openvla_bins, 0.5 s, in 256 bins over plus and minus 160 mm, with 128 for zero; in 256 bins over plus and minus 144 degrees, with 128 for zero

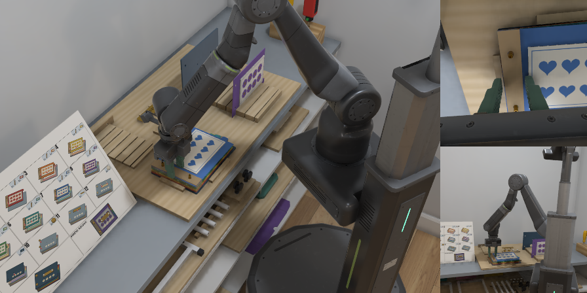R -122 60 1524, 1 72 70, 52 -60 61, 34. Base. Camera 1961, -1 -72 -69

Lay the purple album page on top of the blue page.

150 65 119 126 114 127 51 128 128 128
